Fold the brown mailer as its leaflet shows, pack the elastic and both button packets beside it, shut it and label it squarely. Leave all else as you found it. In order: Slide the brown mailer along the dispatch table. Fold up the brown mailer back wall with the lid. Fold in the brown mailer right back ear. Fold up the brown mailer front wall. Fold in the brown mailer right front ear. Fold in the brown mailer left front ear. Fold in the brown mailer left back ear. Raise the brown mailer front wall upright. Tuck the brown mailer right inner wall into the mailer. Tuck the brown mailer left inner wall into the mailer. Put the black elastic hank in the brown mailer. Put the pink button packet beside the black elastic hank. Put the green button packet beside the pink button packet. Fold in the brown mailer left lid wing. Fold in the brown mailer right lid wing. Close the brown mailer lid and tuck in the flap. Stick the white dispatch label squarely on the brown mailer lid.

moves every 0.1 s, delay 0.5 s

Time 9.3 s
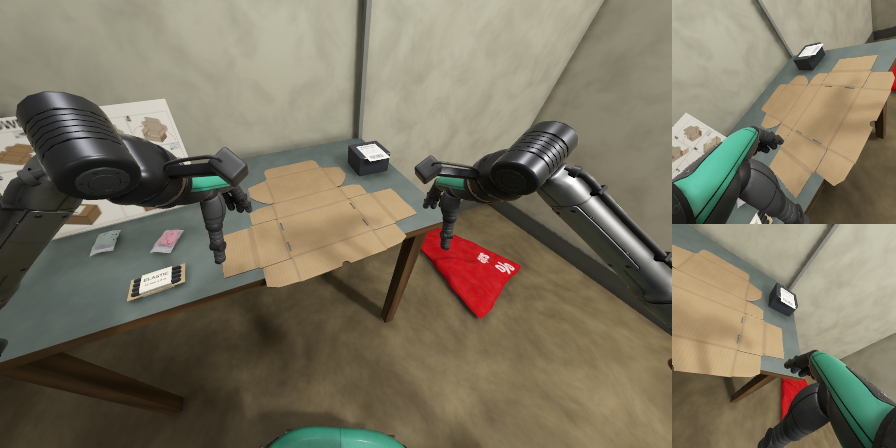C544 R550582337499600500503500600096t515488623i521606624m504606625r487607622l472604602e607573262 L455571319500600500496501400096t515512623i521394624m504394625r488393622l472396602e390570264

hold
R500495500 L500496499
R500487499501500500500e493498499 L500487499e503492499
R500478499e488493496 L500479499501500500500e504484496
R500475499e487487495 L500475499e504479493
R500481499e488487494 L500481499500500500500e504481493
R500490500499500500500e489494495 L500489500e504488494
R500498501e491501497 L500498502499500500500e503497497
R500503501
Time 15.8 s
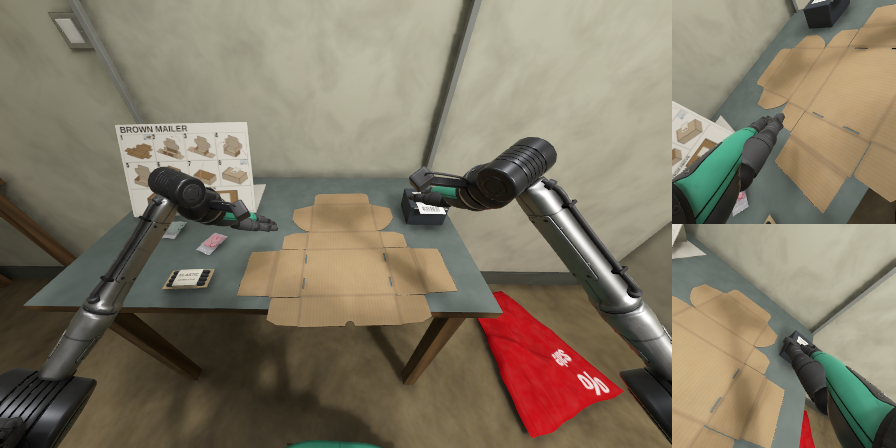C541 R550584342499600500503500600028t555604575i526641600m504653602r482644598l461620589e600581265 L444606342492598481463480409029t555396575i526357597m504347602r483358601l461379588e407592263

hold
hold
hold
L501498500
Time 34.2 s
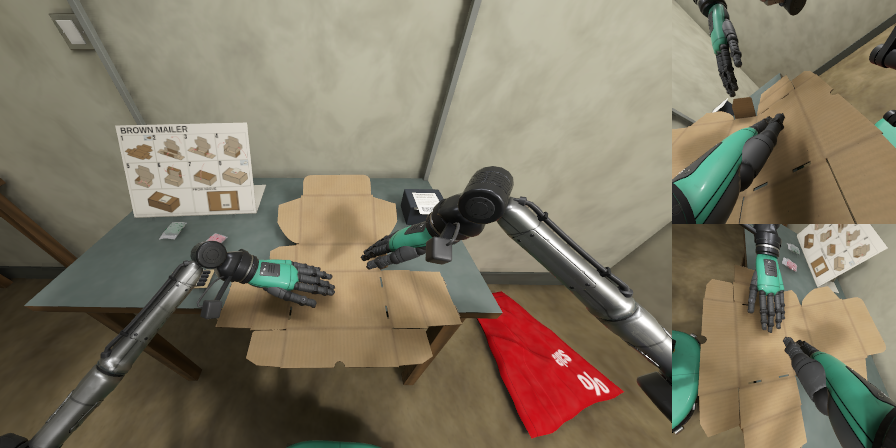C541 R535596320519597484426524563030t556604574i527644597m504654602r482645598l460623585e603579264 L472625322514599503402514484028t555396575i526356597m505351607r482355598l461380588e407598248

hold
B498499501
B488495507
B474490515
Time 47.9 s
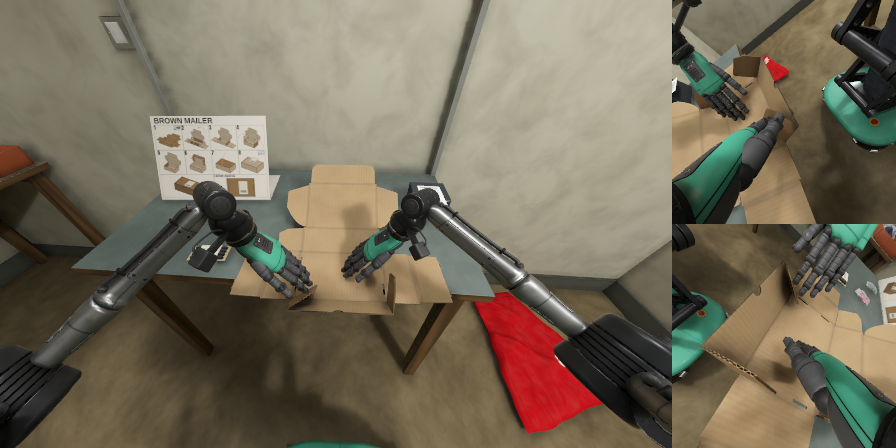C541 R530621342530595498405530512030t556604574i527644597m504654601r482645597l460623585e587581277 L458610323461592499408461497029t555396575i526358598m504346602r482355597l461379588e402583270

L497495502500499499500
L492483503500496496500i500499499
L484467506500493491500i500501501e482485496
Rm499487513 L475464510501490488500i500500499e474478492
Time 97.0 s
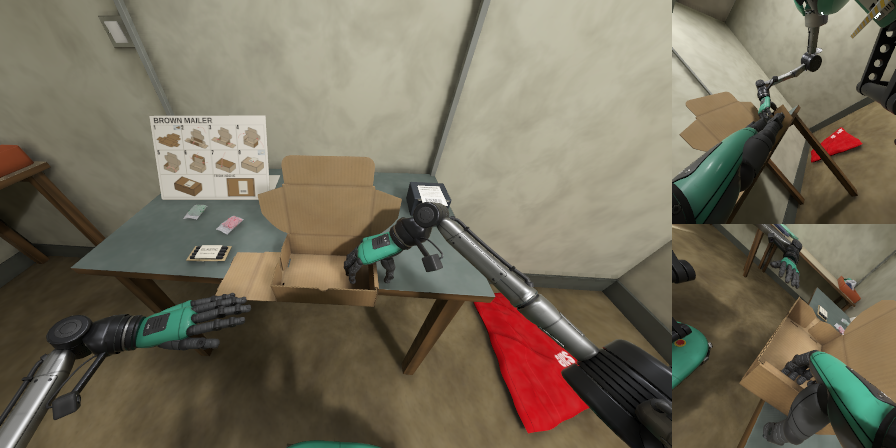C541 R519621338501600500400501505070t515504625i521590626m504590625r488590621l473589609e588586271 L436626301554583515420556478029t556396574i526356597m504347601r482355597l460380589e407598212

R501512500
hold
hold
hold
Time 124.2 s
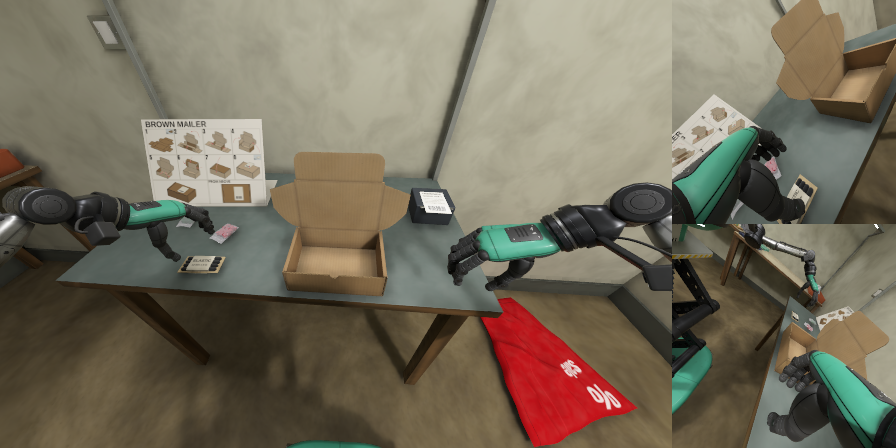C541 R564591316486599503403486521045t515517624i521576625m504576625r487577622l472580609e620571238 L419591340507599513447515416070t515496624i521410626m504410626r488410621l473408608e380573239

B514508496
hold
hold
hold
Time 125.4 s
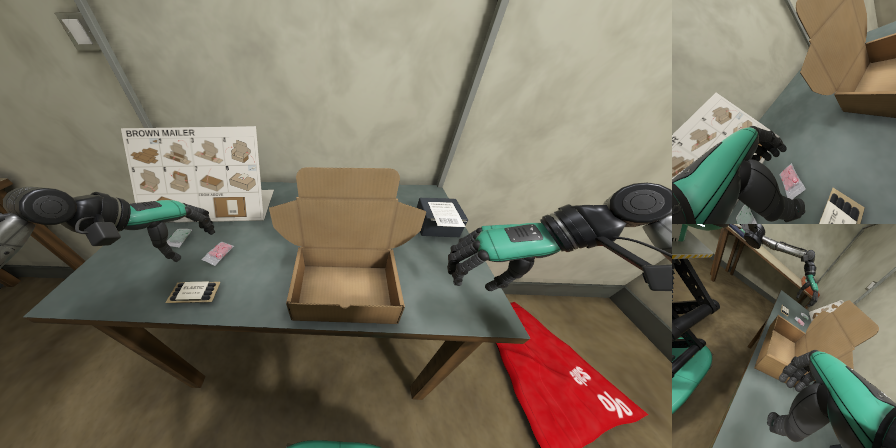C541 R564591315486599503403486521045t515517624i521576625m504576625r487577622l472580609e620570236 L419592339508599512447514416070t515496624i521410626m504410626r488410621l473408608e381573237

L493519490496484501500l500499500
L494520490496484501500l500501501
L494520490496484502500l500500501
L494521490495484502500
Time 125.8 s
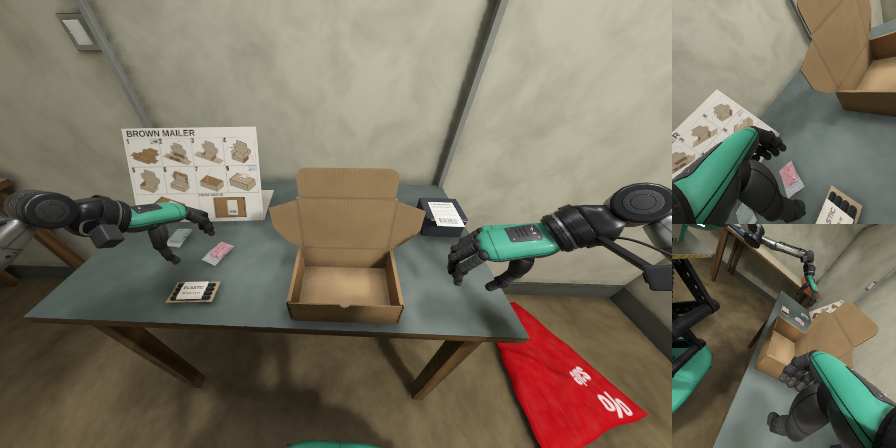C541 R564591315486599503403486521045t515517624i521576625m504576625r487577622l472580609e620570237 L418595338506599511455512412079t515500625i521406626m504406626r488405622l473405607e381574235

L494521490495484502500
L494520490496484501500l500498499
L495518491497486501500
L497511494498491501500
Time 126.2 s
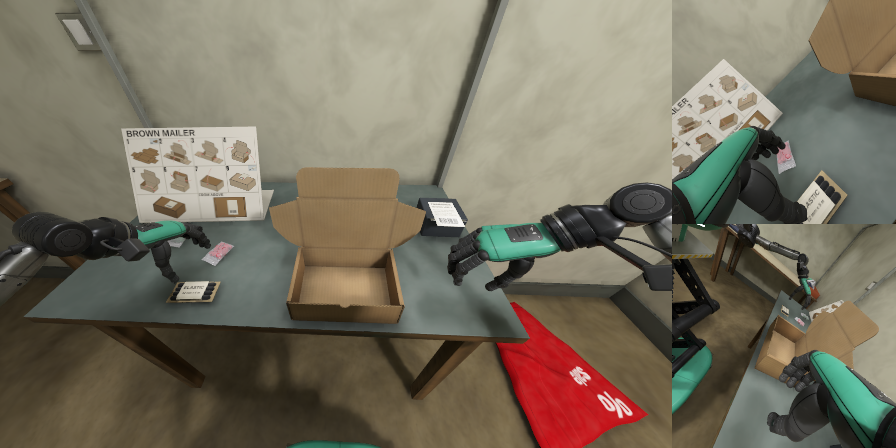C541 R564591315486599503403486521045t515517624i521576625m504576625r487577622l472580609e620570237 L415603334503600507476507403082t515502624i521405626m504404626r488404621l472405607e383577230

L499505498
hold
hold
hold
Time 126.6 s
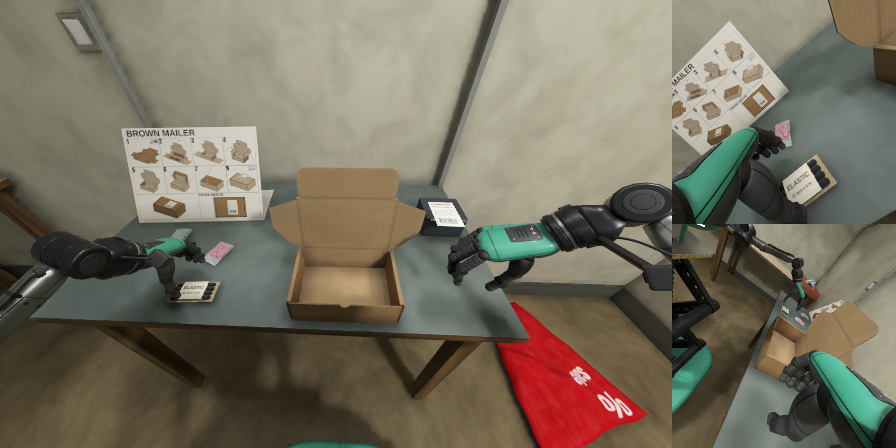C541 R564591315486599503403486521045t515517624i521576625m504576625r487577622l472580609e620570237 L413611329501600501498501400082t515502624i521405626m504404626r488404621l473405607e385580226

hold
L502514502500507500500t500495500i500504500m500504500r500505500l500505502
L505527505500512500500
L504528504500510500500i500504500m500504500r500505500l500505502
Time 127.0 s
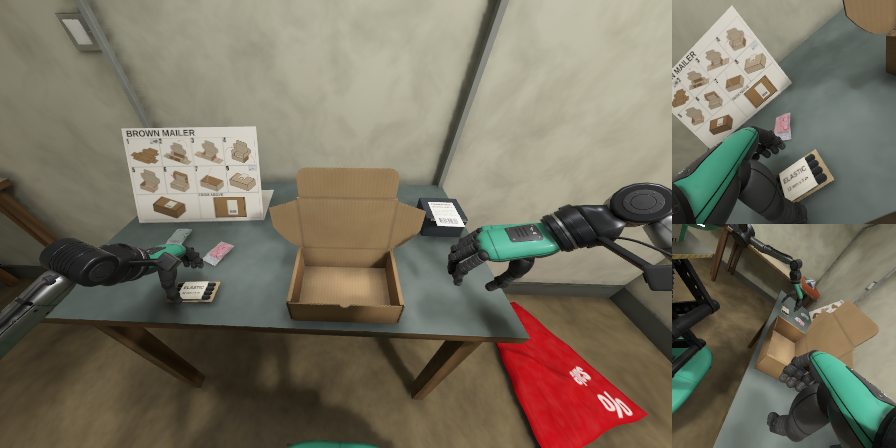C541 R564591315486599503403486521045t515517624i521576625m504576625r487577622l472580609e620570237 L413613329500600500501500400082t515502624i521405626m504404626r488404621l473405607e385580226

L502520502t500496500i500504500m500505500r500505500l500505501
L500512499t500496500m500505500r500505500
L500505499500500500500t500496500i501504500m500505500r500505500l500503500
Lt500502500i501504500m500505500r500505500l499503499
Li500504500r500505500
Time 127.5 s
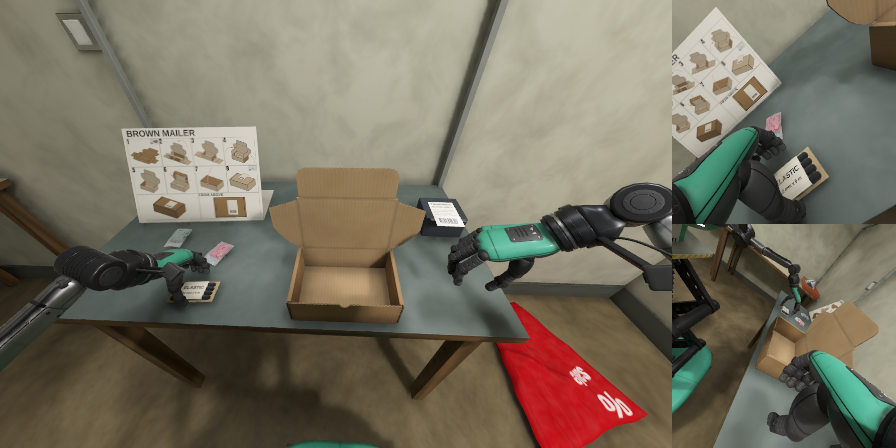C541 R564591315486599503403486521045t515517624i521576625m504576625r487577622l472580609e620571237 L414621330500600500490500401074t515497625i521409626m504408626r488409621l473410609e385581226

Li500504500r500505500l500503500
Li500504500m500505500r500505500l500506500
Li500504500m500505500r500505500
Lm500505500r500505500l500504500
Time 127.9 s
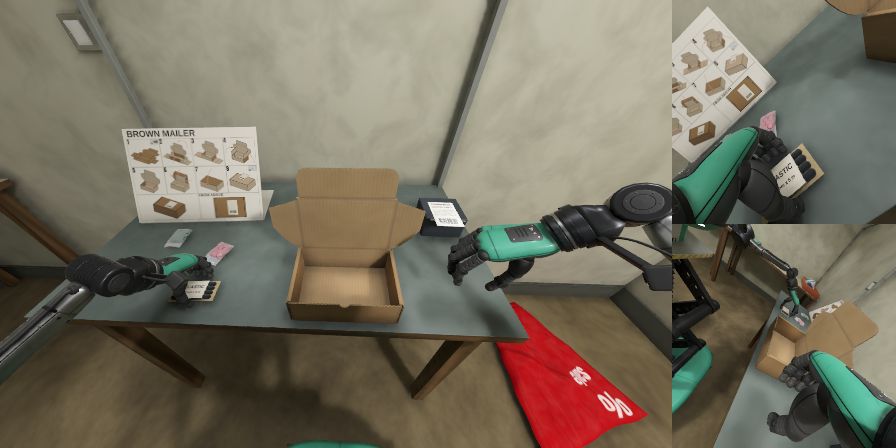C541 R564591316486599503403486521045t515517624i521576625m504576625r487577622l472580609e620571237 L414623331500600501489501401068t515495624i521413626m504410625r488415621l473416610e386582226

Lm500505500r500505500l500505500
Lm500505500r500505500l500505500
Li500505500m500505500r500505500l500505500
Li499500500m500505500r500505500l500505500
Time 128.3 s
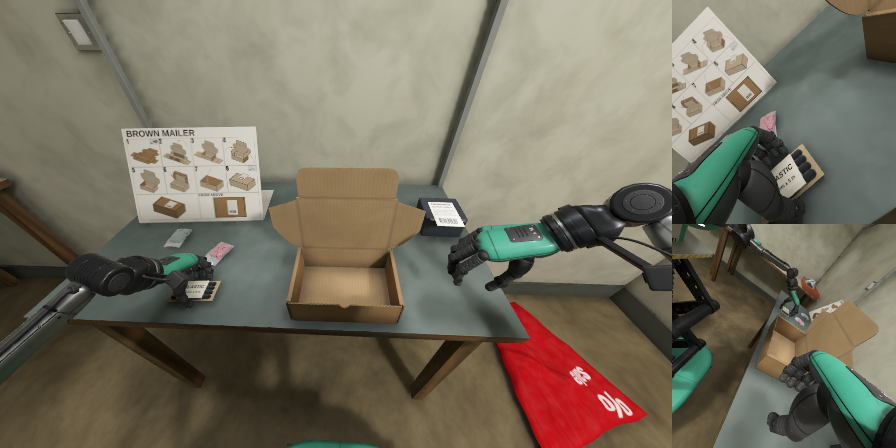C541 R564591315486599503403486521045t515517624i521576625m504576625r487577622l472580609e620571237 L414623331500600501489501401066t515496625i521415626m504414625r488422621l472422609e386582226

Lm500505500r500505500l500505500
Lm500505500r500505500l500505500
L499498498r500499500l500505500
L499491498m500505500r500498500l500505500
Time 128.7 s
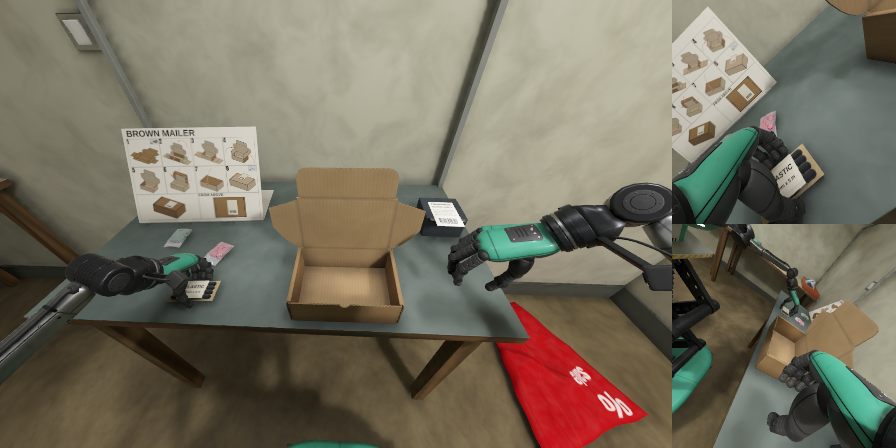C541 R564591315486599503403486521045t515517624i521576625m504576625r487577622l472580609e620571237 L414623331500600501489501401064t515496625i521415626m504418625r488428621l472428609e386582226

L499477500i501500500m500505500l500505500
L500467500i501499500m500504500l500505500
L500475500m500504500l501505500
Lm500504500l501505500
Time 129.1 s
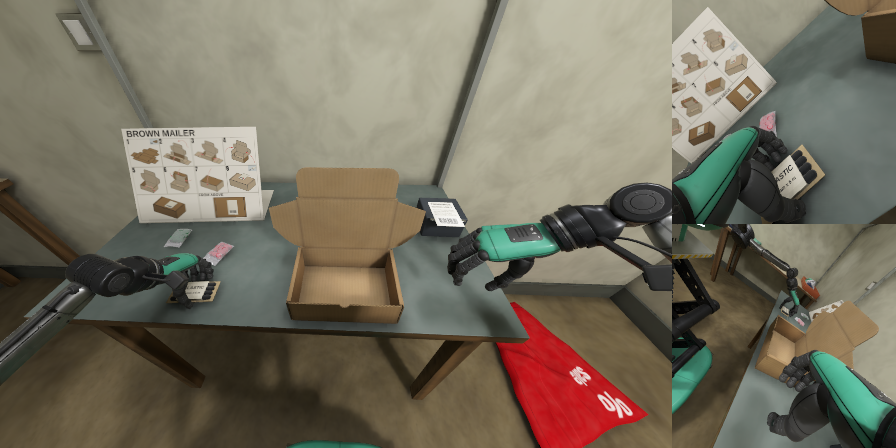C541 R564591315486599503403486521045t515517624i521576625m504576625r487577622l472580609e620571237 L414623331500600501489501401064t515498624i521414626m504423625r488432622l472434609e386581226

L500499500m500504500l500505500
Lm500504500l500505500
Lm500504500
Lm500504500
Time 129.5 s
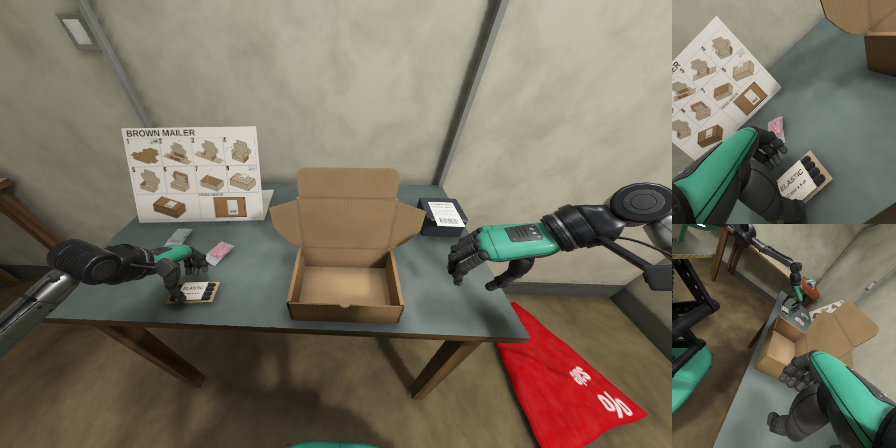C541 R564591315486599503403486521045t515517624i521576625m504576625r487577622l472580609e620570237 L414613330500600500489500401061t515497624i521414626m504428625r488430622l472441609e384579227

Lm500504500
Lm500504500
Lm500504500
Lm500504500
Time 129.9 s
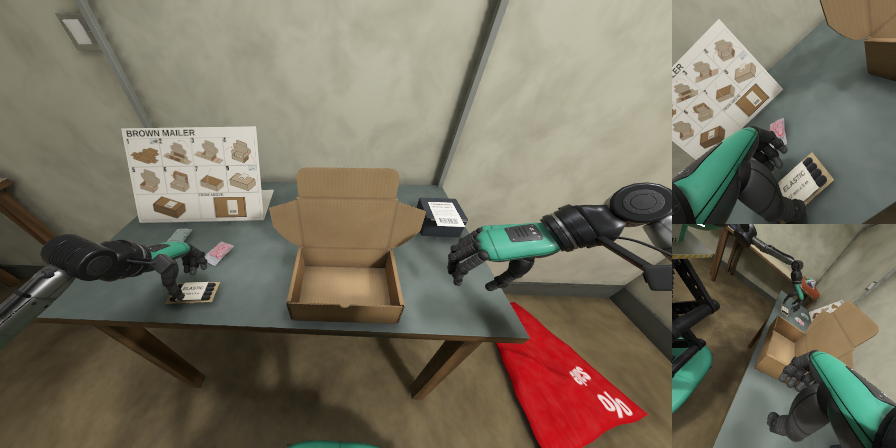C541 R564591315486599503403486521045t515517624i521576625m504576625r487577622l472580609e620570237 L414613330500600500489500401058t515497625i521414626m504434625r488430622l472447609e384579228

Lm500505500
Lm500505500
Lm500505500
Lm500505500
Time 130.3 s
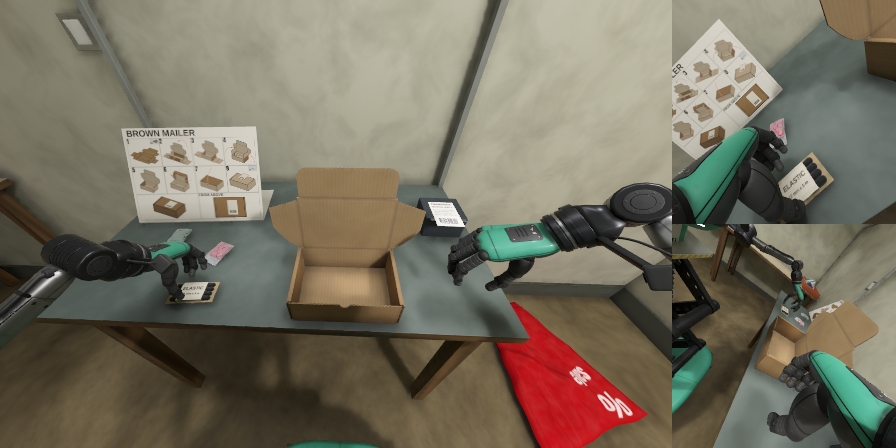C541 R564591315486599503403486521045t515517624i521576625m504576625r487577622l472580609e620570237 L414613330500600500489500401056t515497625i521414626m504439625r488430622l473447609e384579228

Lm500505500
Lt500494500i500502500m500500499r500501500l500486500
Lt500497500i500501500m500501500r500502500l499491500
Lt500493500i500505500m500501500r500505500l500503500
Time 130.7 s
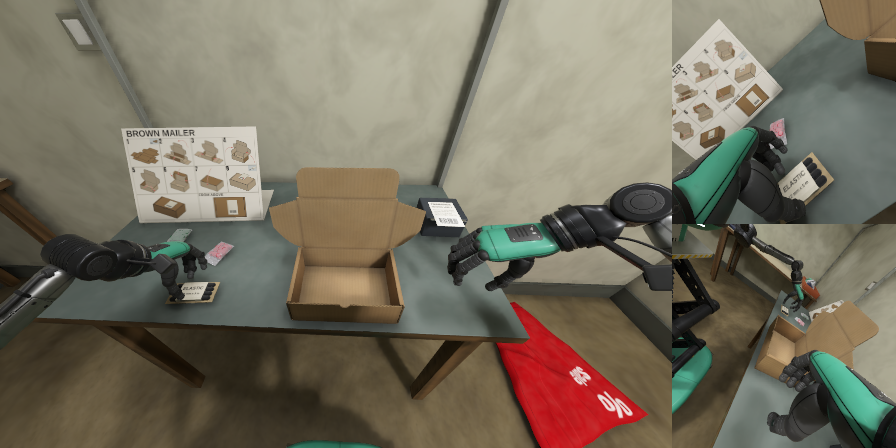C541 R564591315486599503403486521045t515517624i521576625m504576625r487577622l472580609e620570237 L414613330500600500489500401053t515497625i521414626m504445625r488430622l473447609e384579228

Lt500491500r500505500l500506500
Li500505500r500505500l501506500
Lt500491500i500505500r500505500l501503500
Lt500492500i500505500r500505500
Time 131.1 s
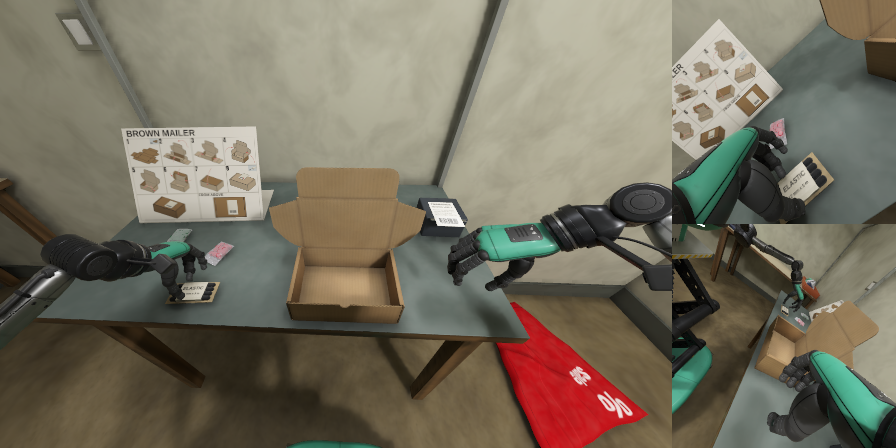C541 R564591315486599503403486521045t515517624i521576625m504576625r487577622l472580609e620570237 L414613330500600500489500401047t515494625i521415626m504448625r488431622l472438609e384579228

Lt500492500i500505500r500505500
Lt500492500i500505500r500505500
Lt499492500i500506500r500505500
Lt499493500i500506500r500505500
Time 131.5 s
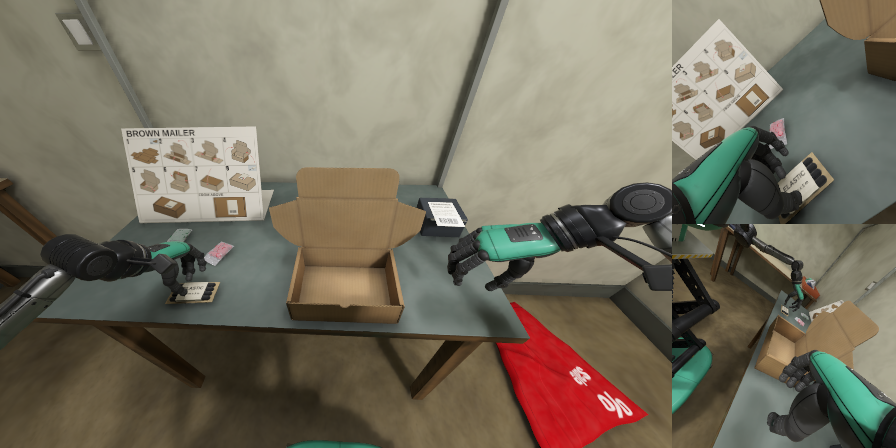C541 R564591315486599503403486521045t515517624i521576625m504576625r487577622l472580609e620570237 L414613330500600500489500401034t515484625i521421626m504449625r488437622l472446610e384579228

Lt500493500i500506500r500505500
Lt500493500i500506500r500504500
Lt500493500i500506500
Lt500493500i500506500
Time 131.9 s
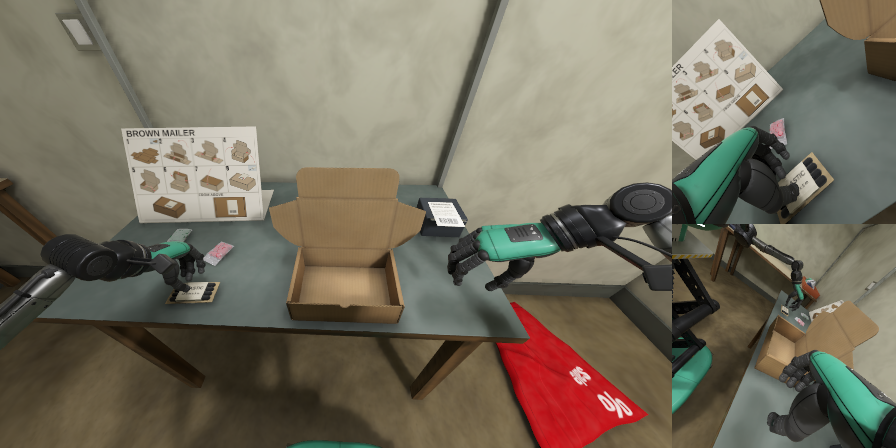C541 R564591315486599503403486521045t515517624i521576625m504576625r487577622l472580609e620570237 L414613330500600500489500401021t515474625i521428626m504449625r488444622l473447610e384579228

Lt500494500i500506500
Lt500502500i500503500m500491501r500492499l500492500
L499502499500497500500t500510500i500496500m500487500r500490499l499488500
L498504498500495500500t500516500i500489500m500483500r500486500l500482500
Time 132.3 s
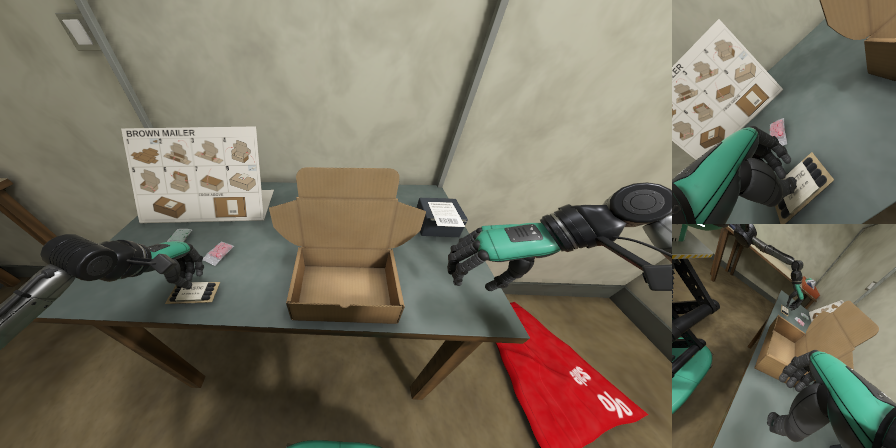C541 R564591315486599503403486521045t515517624i521576625m504576625r487577622l472580609e620570237 L414613330500600500489500401008t515466625i521435626m504449625r488449622l473447610e384579228

L498505497500494500500t500518500i500484500m500483500r500485501l500483500
L499504497500494500500t500518499i500483499m500481500r500483501l500486500
L499504497500494500500t500518499i500483499m500482500r500480500l500481499
L499504498500495500500t500518500i500483500m500482500r500478500l501484498
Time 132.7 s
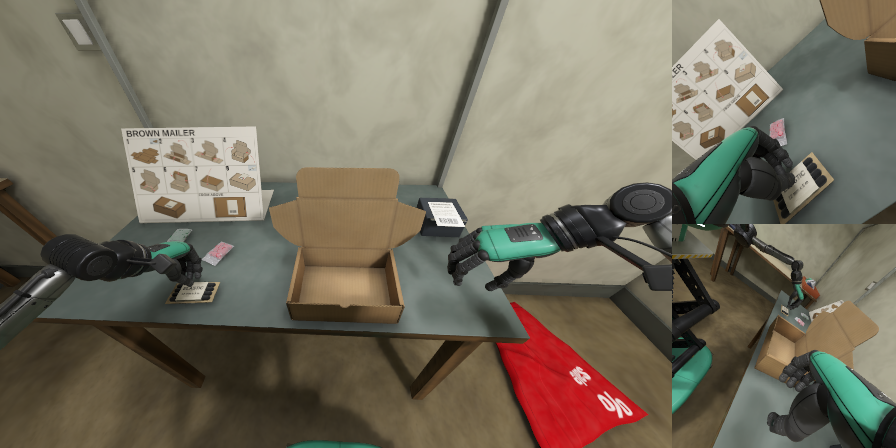C541 R564591315486599503403486521045t515517624i521576625m504576625r487577622l472580609e620570237 L414613330500600500491500400010t515465625i521439626m504442625r488443621l472440610e384579227

L499503499500497500500t500514500i500486500m500486500r500483500l501488497
Lr500490499l500493497
hold
Ll499494498
